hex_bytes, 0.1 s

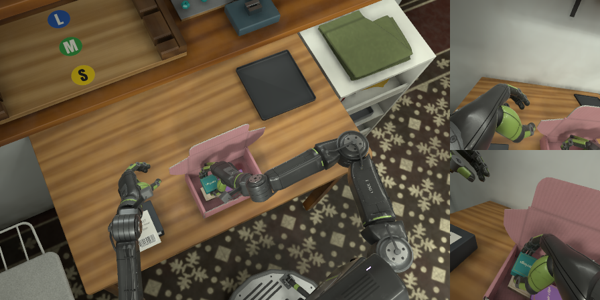R 38 1410 447, -40 91 -12, -48 -9 87, 47, tips 16 17 124, 23 79 125, 6 78 125, -10 42 56, -22 42 51. L -133 1268 425, 53 69 50, 69 -1 -73, 36, tips 15 -21 124, 24 -72 125, 6 -73 125, -10 -40 66, -21 -39 59. Base. Camera 1526, 6 93 37, 100 -6 0

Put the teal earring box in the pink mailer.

7BC7D58B1800800800AAC800800800800800800800800800800800800800800800800800800800800800A03800800800800800800800800800800800800800800800800800800
